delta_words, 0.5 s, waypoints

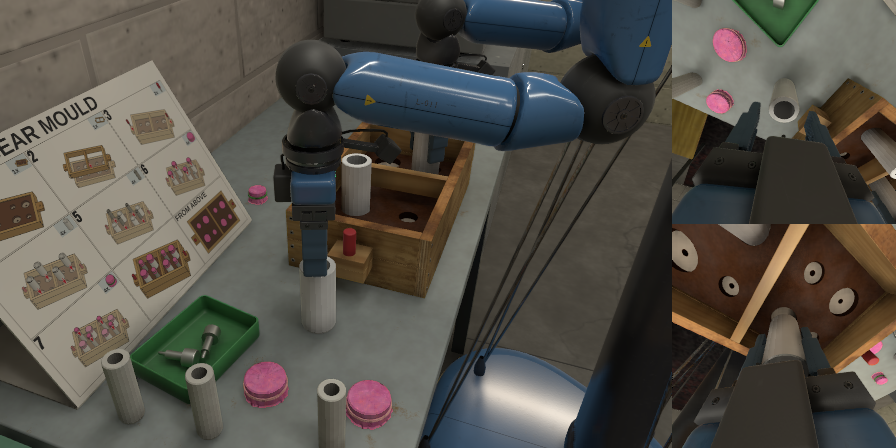R 157 431 884, 0 100 0, -41 0 91, 47. L -26 424 581, 0 100 0, -2 0 100, 65. Base. Camera 555, 0 55 83, 100 0 0

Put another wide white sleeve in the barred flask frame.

R left 1 down 5 near 1 close 3 L down 2 tipaway 0 B500500500
